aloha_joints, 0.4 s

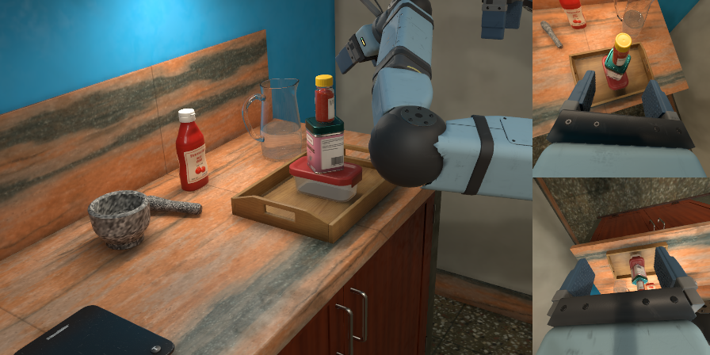R joints 107 12 -67 99 -67 112 -85, 432 12 418, 0 0 -100, 0 100 0, 94. L joints 100 35 -79 103 63 -68 -131, 679 105 356, 73 -31 -61, -39 -92 0, 73. Torso joints 204. Camera 127 1176 647, 55 -73 -41, -81 -58 -6
[1.737, 0.619, -1.384, 1.790, 1.105, -1.181, -2.280, 0.78, 1.875, 0.210, -1.170, 1.721, -1.178, 1.962, -1.491, 1.00, 0.204]

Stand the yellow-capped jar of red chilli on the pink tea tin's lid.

done
